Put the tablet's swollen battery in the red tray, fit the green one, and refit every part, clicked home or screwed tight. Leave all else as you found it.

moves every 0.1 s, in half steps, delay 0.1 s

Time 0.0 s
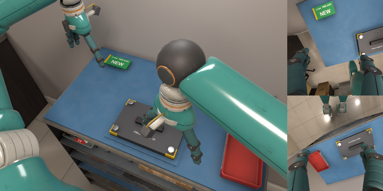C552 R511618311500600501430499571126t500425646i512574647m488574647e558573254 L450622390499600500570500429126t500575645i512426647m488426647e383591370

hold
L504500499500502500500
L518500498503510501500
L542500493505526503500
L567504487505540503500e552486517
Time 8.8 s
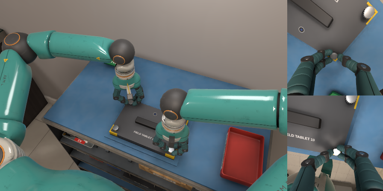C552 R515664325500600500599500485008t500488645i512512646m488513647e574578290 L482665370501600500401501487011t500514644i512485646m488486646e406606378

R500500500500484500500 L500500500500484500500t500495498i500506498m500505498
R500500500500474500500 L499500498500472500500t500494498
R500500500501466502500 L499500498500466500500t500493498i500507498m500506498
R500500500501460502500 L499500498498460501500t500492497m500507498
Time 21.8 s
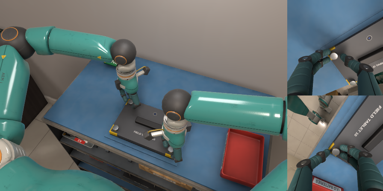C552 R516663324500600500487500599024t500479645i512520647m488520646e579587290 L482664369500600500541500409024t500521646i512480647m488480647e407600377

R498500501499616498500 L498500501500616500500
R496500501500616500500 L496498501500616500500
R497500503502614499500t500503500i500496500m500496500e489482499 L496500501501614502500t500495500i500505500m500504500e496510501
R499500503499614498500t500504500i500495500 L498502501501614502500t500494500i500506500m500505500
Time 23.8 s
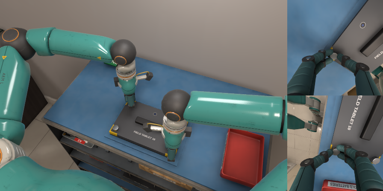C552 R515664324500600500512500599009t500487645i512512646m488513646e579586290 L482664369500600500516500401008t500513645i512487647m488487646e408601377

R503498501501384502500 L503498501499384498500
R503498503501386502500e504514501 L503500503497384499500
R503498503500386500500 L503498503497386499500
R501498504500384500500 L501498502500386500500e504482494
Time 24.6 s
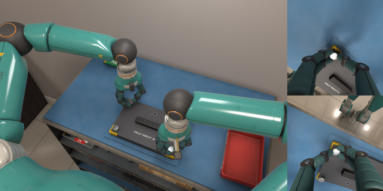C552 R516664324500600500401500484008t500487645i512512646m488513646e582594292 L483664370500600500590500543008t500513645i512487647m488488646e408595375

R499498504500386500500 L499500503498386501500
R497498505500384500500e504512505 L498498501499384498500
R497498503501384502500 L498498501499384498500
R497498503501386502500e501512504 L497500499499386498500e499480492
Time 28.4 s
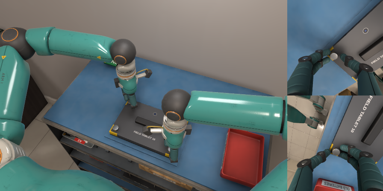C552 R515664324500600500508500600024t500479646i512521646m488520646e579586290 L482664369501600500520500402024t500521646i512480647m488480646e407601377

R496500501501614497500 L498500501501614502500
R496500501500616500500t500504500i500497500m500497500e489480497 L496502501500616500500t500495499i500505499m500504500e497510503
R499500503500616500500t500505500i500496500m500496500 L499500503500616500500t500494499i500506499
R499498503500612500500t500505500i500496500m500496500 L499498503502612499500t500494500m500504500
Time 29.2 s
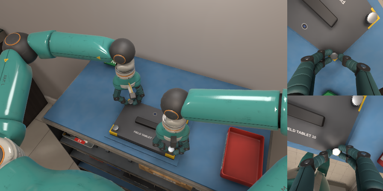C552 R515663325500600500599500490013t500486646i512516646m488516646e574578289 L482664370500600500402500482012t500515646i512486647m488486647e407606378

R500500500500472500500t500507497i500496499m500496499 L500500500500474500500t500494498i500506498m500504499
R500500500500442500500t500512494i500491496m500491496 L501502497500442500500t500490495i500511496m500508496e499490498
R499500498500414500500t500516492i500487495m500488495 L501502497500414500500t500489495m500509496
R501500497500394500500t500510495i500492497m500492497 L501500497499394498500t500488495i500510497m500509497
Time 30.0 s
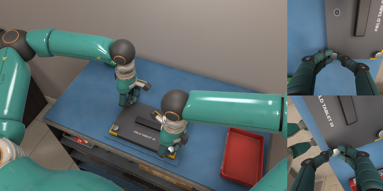C552 R515663324500600500562500578009t500487645i512514646m488514646e577584290 L482664369500600500462500408009t500513645i512487647m488487646e407603377

R503498501500384500500t500515493 L504500501497386499500
R503498501501384502500e507518502 L503500501500384500500m500512495
R503498503499386503500m500490496 L503500501500384500500
R503498503500386500500e507516502 L503500501499386498500
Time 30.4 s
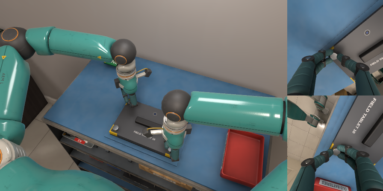C552 R516663324500600500480500598009t500487645i512513646m488513646e579587290 L482664369500600500547500412008t500513645i512487646m488487646e408600377

R501498504500384500500 L503500503499386498500
R501498504500386500500e505514503 L501500504499386498500e503482495
R501498504501386502500 L501500504499386498500
R499498504501386502500e503514503 L501498502499386498500
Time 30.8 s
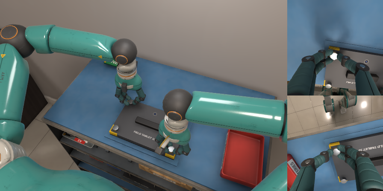C552 R516663324500600500412500547009t500488645i512513646m488513646e581591291 L483664370500600500598500479008t500513645i512487646m488488646e408597376

R499498504500386500500 L499498503497384499500
R497498505500384500500e501512508 L499500503497384499500e500484494
R497498505500384500500 L499500503500386500500
R497498503500386500500 L499500503500386500500
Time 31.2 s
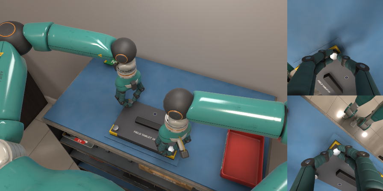C552 R516663325500600500407500463009t500488645i512513646m488513646e582595292 L483664370500600500578500562008t500513645i512487647m488488646e408594375

R497498503500386500500e500512506 L498500501499386498500
R496498501500386500500 L498500501499386498500e499480492
R496498501501386502500 L497500499499386498500
R496498501501384502500e500516506 L497500499498384501500
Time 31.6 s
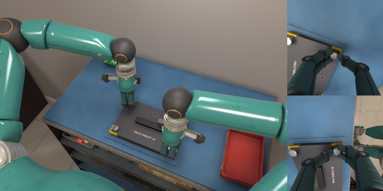C552 R516663325501600500469500405009t500488645i512514646m488514646e582598293 L482664371500600500503500600008t500513645i512487646m488488646e408591373

R498498501500384500500 L497498499498384501500
R497498499500388500500e501510504 L499500498500388500500
R497498499500406500500 L499500498499406498500
R499498498500428500500 L499498498499428498500
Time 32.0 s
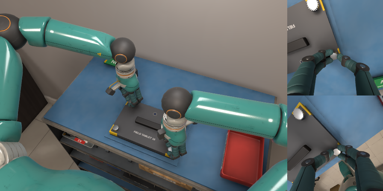C552 R515663325500600500553500415009t500488645i512514646m488514646e583601294 L482664371500600500426500567008t500513645i512487646m488488646e409587372

R500498500500458500500 L499500498500458500500
Le505492496
hold
hold
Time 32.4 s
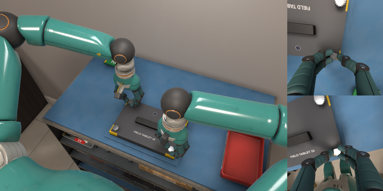C552 R515663325500600500579500438009t500488645i512514646m488514646e583603295 L481664370500600500407500537008t500513645i512487646m488488646e409585371

Rt500510496i500492498m500491497 Lt500488495i500509496m500508497
R502498499500506500500t500504499i500497499m500497499 L500500500500506500500t500496499i500503499m500503499
R503498501500530500500t500499500i500501500m500501500 L500500500500530500500t500501500i500499500m500499500
R503498501500558500500t500498500i500502500m500502500e497488497 L501500502500558500500t500502500i500498500m500498500
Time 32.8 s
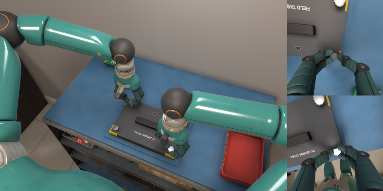C552 R515663325500600500578500437009t500488645i512514646m488514646e583603295 L481664370500600500408500539009t500513645i512487646m488488646e409585371

R503500501500586500500t500497500i500504500m500503500 L503500501500584500500t500503500i500497500m500497500
R503500501500604500500t500496500i500505500m500504500e498484494 L503500501501604502500t500504500i500496500m500496500
R502500499500612500500t500494500i500506500m500504500 L503500501503614501500t500505500i500495500m500494500
R502500499500614500500i500503500m500503500 L503500501502614499500m500496500e497512505
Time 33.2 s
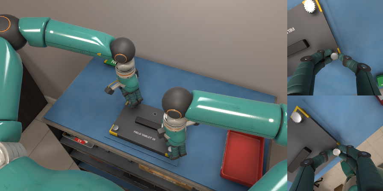C552 R515663325500600500527500404016t500484646i512517646m488518647e583600294 L482664371500600500447500585015t500517646i512484647m488485646e408588373

R502502499499616498500m500501500 L502500499500614500500
R502500499499616498500e496478495 L503500501501614502500m500499500
R501500497500614500500t500499500 L503500501503614501500
R501498497500614500500 L502500499502616499500
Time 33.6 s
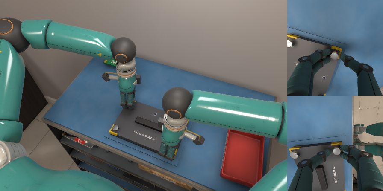C552 R516663325500600500444500417024t500480646i512520646m488520647e582597293 L482664371500600500530500595023t500521646i512480647m488481646e408592374

R501500497500616500500e498484494 L501500497500616500500e499512504
R501500497500616500500 L501500497501614502500
R501500497500614500500 L503500495501614502500
R501500496500614500500e494484496 L501502496501616502500e501516504
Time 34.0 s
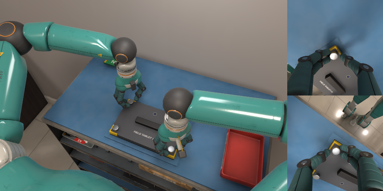C552 R516663325500600500400500490024t500479646i512520646m488520647e582593291 L483664370500600500593500538023t500521646i512480647m488480646e408595375

R499500496500614500500 L499500498500614500500
R497500497499614498500 L497500499500614500500e499510503
R497500499499614498500e491478499 L497500499502616499500
R497500499500614500500 L499500498502616499500
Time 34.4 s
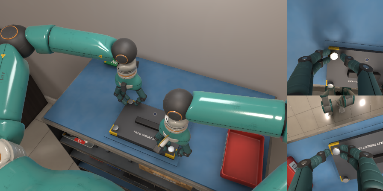C552 R516663324500600500429500570024t500479646i512520646m488520647e580590291 L483664370500600500588500453023t500521646i512480647m488480646e408598376

R497500499500614500500 L499500498501614502500
R497500499500616500500e489484499 L497500499501614502500
R498500501502616499500 L496500499500614500500
R496500501502614499500e489482499 L496500499500614500500e496508499
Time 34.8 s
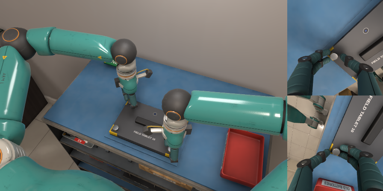C552 R515663324500600500508500600024t500479646i512520646m488520647e579586290 L483664369500600500520500402023t500521646i512480647m488480646e408601377

R496500501499614498500 L496500501501616502500
R498500501500614500500t500504500i500497501m500496500e487478498 L498500501501614502500t500495500i500505500m500504500
R499500503500616500500t500505500i500496501m500495500 L499502503500614500500t500494500
R499500503500612500500t500505500i500496500m500495500 L499500503500612500500i500505500m500504500
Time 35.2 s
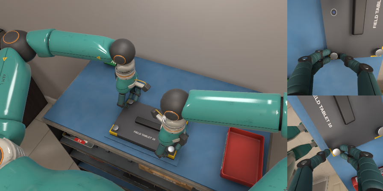C552 R515663324500600500582500557023t500480646i512520646m488520647e576582290 L482664369500600500437500422022t500520646i512481647m488481646e407604377

R499500503499594498500t500505500i500494500m500495500 L499500503501596502500t500494500i500506500m500504500e496504501
R501500502500572500500t500505500i500494500m500495500 L501500502502572499500t500494500i500506500m500504500
R501500502500542500500t500505500m500499500 L500500500500540500500t500499499i500501499m500504500
R500500500500508500500t500501499i500499499m500498499 L500500500500508500500t500496498i500503498m500502499
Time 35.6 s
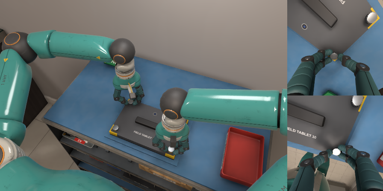C552 R515663325500600500599500490012t500486646i512515647m488515647e575579290 L482664370500600500402500482011t500514646i512486647m488485647e406606378

R499500498500472500500t500507497i500495498m500494498e498498501 L500500500500472500500t500490495i500508496m500506497
R499500498500442500500t500512494i500490495m500488495 L499500498500442500500t500487495i500510497m500507497
R499500498500414500500t500516493i500487495m500487495 L501498497500414500500i500509497m500508497
R501500497501394502500e509520501 L502498499499394498500
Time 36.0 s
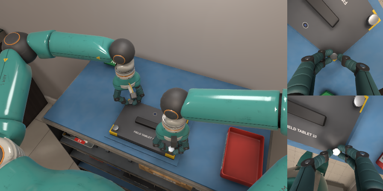C552 R515663324500600500600500506010t500487645i512514647m488514647e575579290 L481664370500600500406500466009t500513645i512487646m488486646e406605378

R501498497501386502500t500510496i500491497m500491497 L502498499499386498500e499484496
R502498499500386500500t500511496m500490497 L502498499500386500500t500487494i500510496m500509496
R502500499500384500500t500513494i500490496m500489496e509518503 L504498499500386500500t500486493m500510496
R504500499500384500500t500515493i500489495m500488495 L502498499499384498500t500485493i500511496m500511496
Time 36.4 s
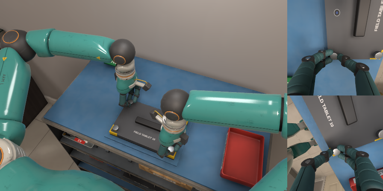C552 R515663324500600500563500578009t500487645i512513646m488514647e577584290 L482664369500600500462500408009t500513645i512487646m488486646e407603377

R502498499500386500500i500489495 L503498501499384498500
R503498501498386501500e508514499 L503498501497386499500t500485493i500512495e504482499
R503500501499386503500i500489496m500488495 L503498501499386498500
R503498503501386502500t500514494i500490497m500489496 L503498501500384500500
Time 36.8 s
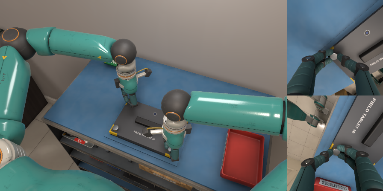C552 R516663324500600500480500598009t500487645i512513646m488513646e579587290 L483664369500600500546500411008t500512645i512487646m488486646e408600377

R503498503500384500500t500516493i500489496e505514503 L503498501498384501500
R501500504500386500500m500488495 L501498502499386498500
R501498504500386500500 L501498502499386498500e500480494
R501498504500384500500e503512503 L501498502499386498500
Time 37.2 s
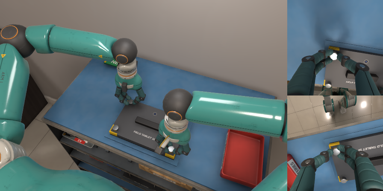C552 R516663324500600500412500548009t500487645i512513646m488513647e581591291 L483664370500600500598500479008t500512645i512487646m488487646e408598376

R499500504500384500500 L499498503500386500500
R499500504500384500500 L499500503498384501500
R499500504500386500500e504514505 L499502503497384499500
R497500503500386500500 L498502501499386498500
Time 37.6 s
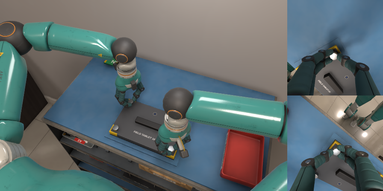C552 R516663325500600500407500462008t500488645i512513646m488513647e582595292 L483664371500600500579500562008t500512645i512487646m488486646e408594375

R497500503500386500500e502512506 L498500501500386500500e502480493
R499502503498384501500 L498500501500384500500
R496500501500386500500e504514505 L497500499499386498500
R496500499501384502500 L497500499499384498500
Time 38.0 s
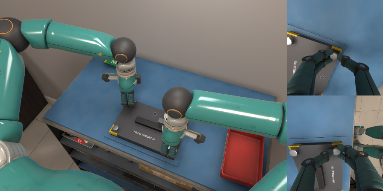C552 R516663325500600500469500405008t500488645i512513647m488514647e582598293 L482664371500600500503500600008t500512645i512487646m488487646e408591373

R497500499500384500500e501512504 L499498498497384499500e504482492
R497500499500388500500 L499498498498388501500
R497500499500404500500 L499500498500404500500
R500500500500428500500 L499500498499428498500e502486493
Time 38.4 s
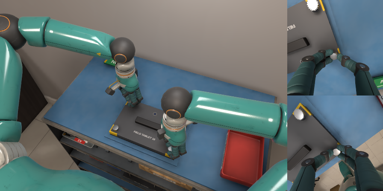C552 R515663325500600500553500415008t500488645i512513647m488514647e583601294 L481664371500600500426500567008t500512645i512487646m488487646e408587372

R500500500500460500500 L501500497499460498500
Rt500512494i500490496m500489496 L502498499500486500500
R500500500500498500500t500510496i500492497m500491497
hold
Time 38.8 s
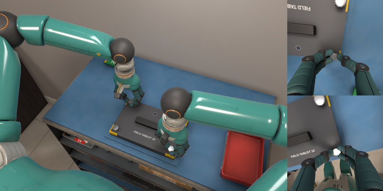C552 R515663325500600500579500438008t500488645i512513647m488514647e583603295 L481664370500600500407500537008t500513645i512487646m488487646e409585371

Rt500508497i500494498m500493498 Lt500489495i500508497m500509497
Rt500503499i500498499m500498499 Lt500496499i500503499m500503499
Rt500499500i500501500m500501500 Lt500501500i500499500m500499500
Rt500498500i500502500m500502500 Lt500502500i500498500m500498500
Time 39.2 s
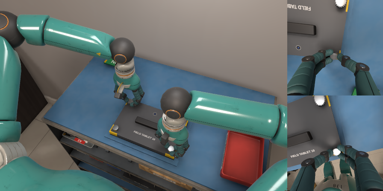C552 R515663325500600500579500438010t500487646i512513647m488514647e583603295 L481664370500600500407500537009t500513645i512487646m488487646e409585371

Rt500497500i500503500m500503500 Lt500502499i500496500m500496500
Rt500496500i500504500m500504500 Lt500503499i500495500m500495500
Rt500493500i500507500m500507500 Lt500507500i500493500m500494500
Ri500505500m500504500 Lt500506500i500495500m500496500
